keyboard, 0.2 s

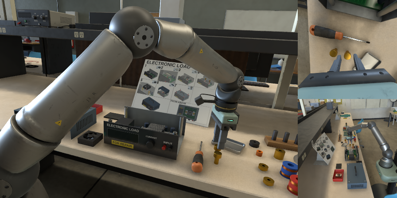R 260 333 600, 0 100 0, 2 0 100, 38. Base. Camera 388, 2 30 95, 100 -6 0

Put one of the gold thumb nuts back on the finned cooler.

> f11
